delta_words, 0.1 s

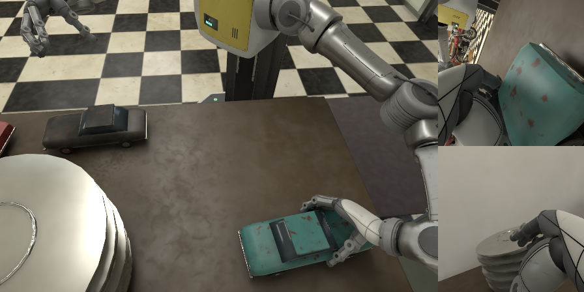R -327 362 547, 63 49 -60, -50 -33 -80, 104, tips 9 -10 133, 25 112 135, 7 113 135, -11 113 131. L 244 616 199, -52 85 -12, 23 0 -97, 103, tips 9 11 132, 26 -111 135, 8 -106 136, -11 -106 131. Camera 655, 2 81 58, 100 -2 0

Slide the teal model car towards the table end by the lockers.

R right 0 tipaway 0 L right 12 down 2 near 19 ccw 1 close 15t493462502i499525504m499519500r500512501
